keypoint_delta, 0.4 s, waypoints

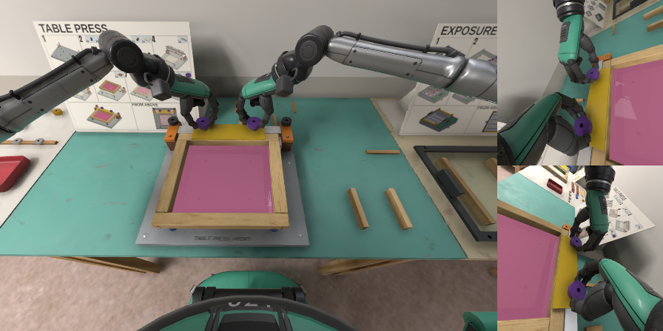R 17 336 384, 1 100 -1, -91 1 42, 31, tips 16 26 124, 24 71 125, 6 71 125, -9 41 57, -22 41 52. L -125 337 385, -2 100 0, -80 -1 -60, 30, tips 16 -24 124, 24 -69 125, 6 -70 125, -10 -41 57, -21 -40 52. Base. Head 0 46. Camera 441, 0 82 58, 100 0 0

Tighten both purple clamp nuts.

R500500500466501488530501511t501520494i498488497m500490497r499501499l500501499 L499502502505499533495499466t500483496i498511498m500510497r499499499l500499499
